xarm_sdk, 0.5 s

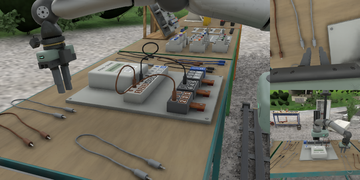R 690 236 877, -18 2 -98, -14 -99 0, 21. Base. Camera 205 916 1170, 33 -88 -35, -94 -35 -1
arm.set_servo_cartesian([690.2, 236.1, 876.8, 179.8, 10.5, -8.2])
arm.set_gripper_position(166)
base.move(0.0, 0.0, 0.0)

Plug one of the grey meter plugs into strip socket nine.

arm.set_servo_cartesian([695.9, 237.7, 854.6, 179.9, 10.3, -8.1])
